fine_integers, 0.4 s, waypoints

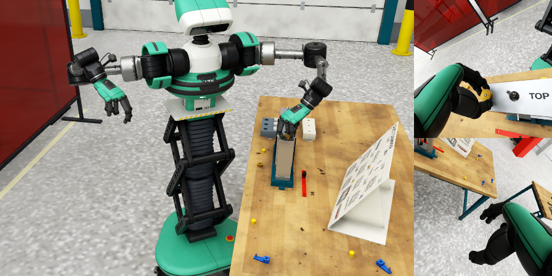R 312 -429 351, -2 -1 -100, 82 57 -2, 68, tips 15 5 124, 24 88 125, 6 88 125, -9 40 66, -21 39 59. L 458 181 221, -1 -2 -100, 7 100 -2, 16, tips 17 -32 124, 24 -64 126, 6 -61 124, -10 -42 56, -22 -42 51. Base. Camera 1678 -653 1012, -81 33 -49, 38 93 0
31172,-42876,35053,-14472,-27745,274,6804,1505,536,12437,2409,8835,12539,615,8846,12517,-949,3988,6610,-2105,3858,5939,45766,18105,22100,-1132,-31269,247,1567,1697,-3168,12436,2395,-6414,12583,573,-6055,12447,-1009,-4249,5604,-2198,-4194,5104,0,0,0

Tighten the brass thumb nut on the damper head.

31061,-42911,35087,-14469,-27741,271,6773,1501,563,12438,2407,8839,12536,618,8829,12515,-953,3980,6611,-2049,3873,5895,45571,18172,22190,-3558,-31014,319,119,1783,-5756,11456,2129,-4830,12068,557,-5140,12020,-1055,-4200,5661,-2161,-4195,5091,-6,10,3
